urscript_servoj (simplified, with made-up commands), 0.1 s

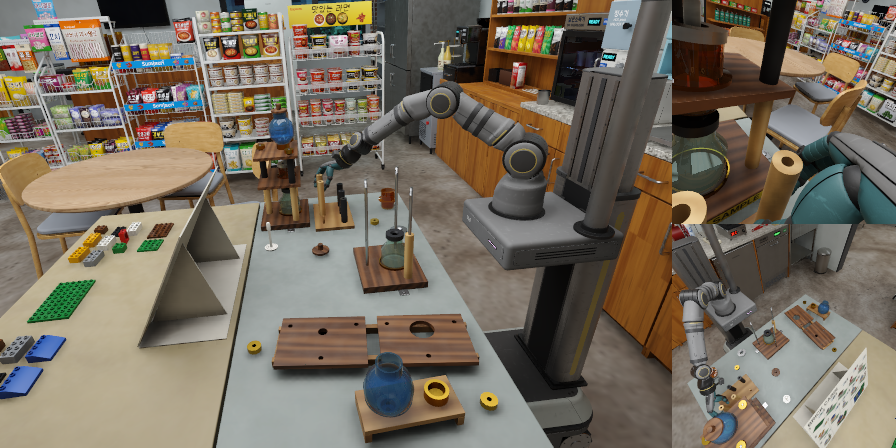R joints 35 52 -3 74 44 12 -4, 601 -341 93, 44 24 -87, 48 -88 0, 33, tips 13 17 104, 18 62 106, 4 62 105. Torso joints 506. Base. Camera 650 969 615, -6 -89 -46, -99 10 -5
servoj([0.6056, 0.9023, -0.0576, 1.2904, 0.7752, 0.2048, -0.0758])
rq_move(152)
set_thumb([0.013, 0.017, 0.104])
set_index([0.018, 0.062, 0.106])
set_middle([0.004, 0.062, 0.105])
set_torso([0.506])
set_base([0.000, 0.000, 0.0000])

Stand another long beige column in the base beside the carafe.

servoj([0.6112, 0.9074, -0.0495, 1.2897, 0.7761, 0.1991, -0.0818])
rq_move(151)
set_thumb([0.013, 0.016, 0.104])
set_middle([0.004, 0.061, 0.104])
set_base([0.000, 0.000, -0.0001])
